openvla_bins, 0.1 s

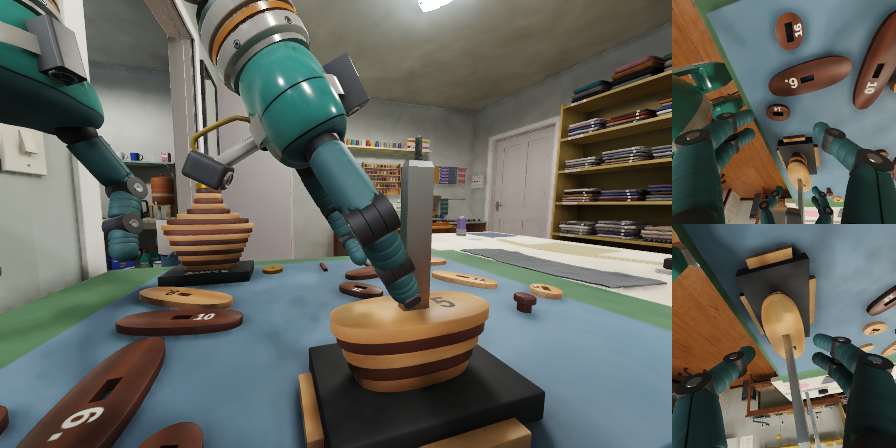R 33 26 173, 50 84 21, -11 -18 98, 63, tips 0 -41 145, 12 40 146, -12 40 146. L -175 17 140, 24 97 2, 3 -3 100, 65, tips 0 41 145, 12 -40 147, -12 -41 147. Base. Head 0 5. Camera 1035, 0 -100 -9

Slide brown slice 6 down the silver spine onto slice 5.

146 116 132 128 128 128 128 128 128 128 128 128 128 128 128 128 125 131 132 125 159 124 133 128 128 128 128 128 128 128 128 128 128 128 128 128 128
